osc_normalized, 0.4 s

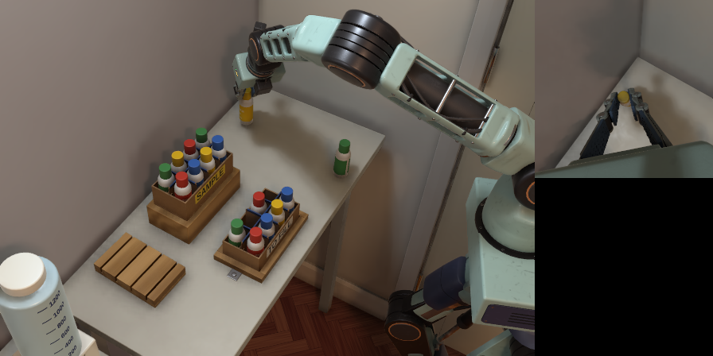R 579 -392 111, 24 -48 -84, -89 -46 1, 22. Camera 373 817 1153, 8 -67 -74, -99 -15 3

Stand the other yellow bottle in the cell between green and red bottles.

[-0.063, 0.124, 0.214, 0.007, -0.008, 0.422, 0.75]
